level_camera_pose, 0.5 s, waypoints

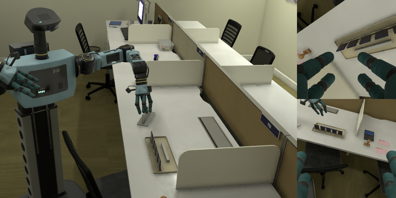R -431 532 1188, 80 57 19, 34 -16 -93, 112, tips 19 -66 131, 19 66 131, -19 66 131, -19 -66 131. L 12 782 1503, 16 91 -39, 37 32 88, 33, tips 19 24 131, 19 -26 132, -19 -26 132, -19 26 132. Base. Camera 1790, 2 43 90, 100 -4 0
R392633547580557519534484407112t500500500i500500500m500500500r500500500 L503695626516591461537532588033t500500500i500500500m500500500r500500500 B500500500

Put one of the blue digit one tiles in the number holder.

R392633547580557519534483407112 L514727624525595480590484540024t500497500i500505499m500505499r500495499
